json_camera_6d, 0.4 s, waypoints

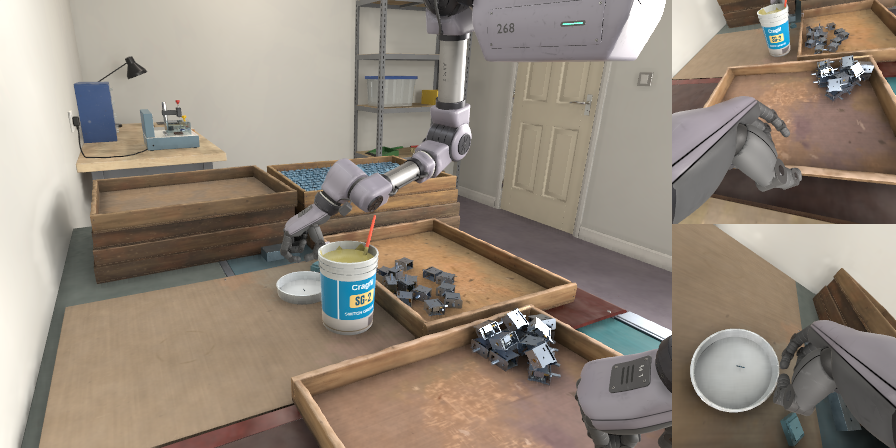R -80 90 1048, 0 95 32, -100 3 -9, 0, tips 16 35 108, 22 57 108, 5 43 73, -11 40 65, -27 37 59. L 318 225 486, 38 81 45, 77 0 -64, 31, tips 15 -15 124, 23 -78 126, 5 -43 74, -11 -40 66, -27 -37 60. Base. Camera 476, 0 -95 -33
{"right": {"position": [-0.080, 0.090, 1.048], "rotation": [0.096, 0.321, -0.942, -0.995, 0.028, -0.091], "gripper": 0.000, "thumb": [0.016, 0.035, 0.108], "index": [0.022, 0.057, 0.108], "middle": [0.005, 0.043, 0.073], "ring": [-0.011, 0.040, 0.065], "little": [-0.027, 0.037, 0.059]}, "left": {"position": [0.318, 0.225, 0.486], "rotation": [0.518, -0.589, 0.621, 0.768, 0.000, -0.640], "gripper": 0.031, "thumb": [0.015, -0.015, 0.124], "index": [0.023, -0.078, 0.126], "middle": [0.005, -0.043, 0.074], "ring": [-0.011, -0.040, 0.066], "little": [-0.027, -0.037, 0.060]}, "base": [0.000, 0.000, 0.000]}

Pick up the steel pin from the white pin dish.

{"right": {"position": [-0.079, 0.095, 1.043], "rotation": [0.095, 0.320, -0.943, -0.995, 0.026, -0.091], "gripper": 0.002, "thumb": [0.015, 0.034, 0.108], "index": [0.022, 0.059, 0.110], "middle": [0.005, 0.044, 0.074], "ring": [-0.011, 0.040, 0.065], "little": [-0.027, 0.037, 0.060]}, "left": {"position": [0.318, 0.225, 0.486], "rotation": [0.518, -0.589, 0.621, 0.768, 0.000, -0.640], "gripper": 0.031, "thumb": [0.015, -0.015, 0.124], "index": [0.023, -0.078, 0.126], "middle": [0.005, -0.044, 0.075], "ring": [-0.011, -0.040, 0.067], "little": [-0.027, -0.037, 0.060]}, "base": [0.000, 0.000, 0.000]}
